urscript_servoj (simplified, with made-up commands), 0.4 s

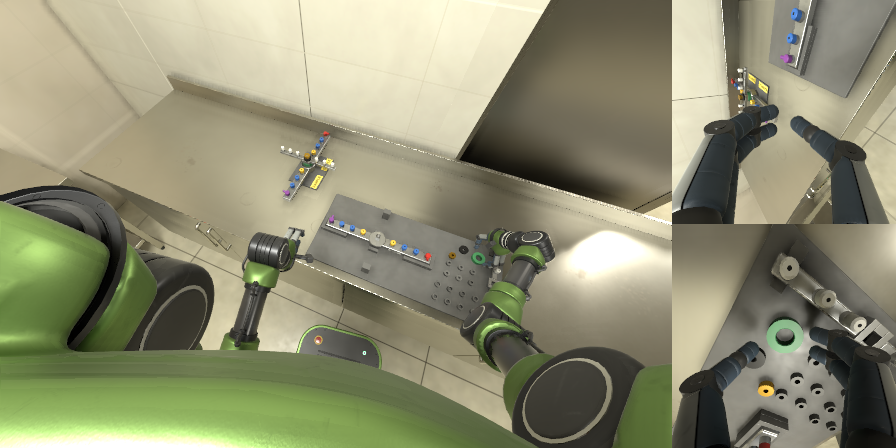R joints 31 20 64 37 -68 108, 566 -446 55, -1 -1 -100, -86 -52 2, 56, tips 0 -37 145, 12 36 146, -12 36 147. L joints 0 -30 136 0 -96 0, 394 219 212, 77 0 -64, -64 0 -77, 13, tips 0 16 145, 12 -14 146, -12 -14 146. Torso joints 824. Base. Camera 96 15 941, 46 12 -88, 24 -97 0
right: servoj([0.5438, 0.3482, 1.1105, 0.6453, -1.1815, 1.8865])
right: rq_move(143)
right: set_thumb([0.000, -0.037, 0.145])
right: set_index([0.012, 0.036, 0.146])
right: set_middle([-0.012, 0.036, 0.147])
left: servoj([-0.0038, -0.5177, 2.3704, 0.0002, -1.6776, 0.0037])
left: rq_move(228)
left: set_thumb([0.000, 0.016, 0.145])
left: set_index([0.012, -0.014, 0.146])
left: set_middle([-0.012, -0.014, 0.146])
set_torso([0.824])
set_base([0.000, 0.000, 0.0000])

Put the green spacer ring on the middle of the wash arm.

right: servoj([0.5441, 0.3554, 1.0657, 0.6561, -1.1502, 1.8598])
right: rq_move(142)
right: set_thumb([0.000, -0.036, 0.145])
right: set_middle([-0.012, 0.035, 0.147])
left: servoj([-0.0040, -0.5169, 2.3696, 0.0001, -1.6779, 0.0039])
left: set_index([0.012, -0.015, 0.147])
left: set_middle([-0.012, -0.015, 0.147])
set_base([0.000, 0.000, -0.0005])
